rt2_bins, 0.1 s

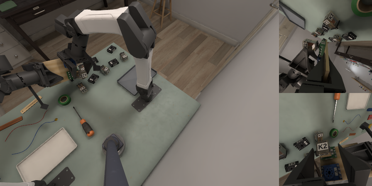R 342 -114 143, 15 52 -84, -17 85 50, 74. L 388 -29 147, 18 -85 -49, 89 35 -28, 6. Camera -116 -47 626, 32 -34 -88, -73 -68 0

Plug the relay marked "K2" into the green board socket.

0 129 128 128 128 127 128 2 128 128 128 128 128 128 255
